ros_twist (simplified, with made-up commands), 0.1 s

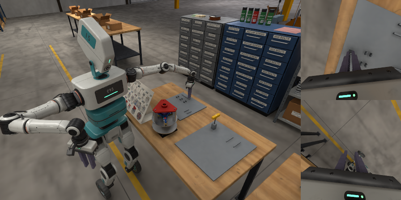R 399 -328 1028, 0 0 -100, -86 -50 0, 30. L 220 803 820, 0 -1 -100, 29 -96 1, 8. Base. Camera 1042 -475 1789, -61 56 -56, 70 72 -5

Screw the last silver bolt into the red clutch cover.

right_twist: {linear: {x: 0.000, y: 0.000, z: 0.000}, angular: {x: 0.00, y: 0.00, z: 0.00}}
right_gripper: {position: 0.030}
left_twist: {linear: {x: -0.002, y: 0.001, z: 0.076}, angular: {x: 0.00, y: 0.00, z: 0.00}}
left_gripper: {position: 0.000}
cmd_vel: {linear: {x: 0.000, y: 0.000}, angular: {z: 0.00}}
